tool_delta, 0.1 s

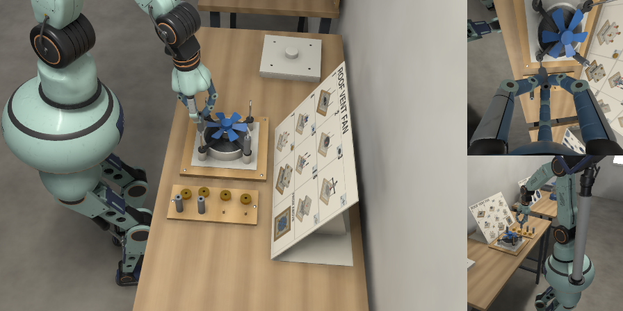R -72 886 876, 14 99 -6, 81 -15 -56, 11, tips 0 -12 146, 11 7 146, -14 8 146. Base. Camera 1071, 1 77 64, 100 -1 0

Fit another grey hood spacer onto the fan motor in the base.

R500499505500499500489t500512494i484493492m517491490 B500500500
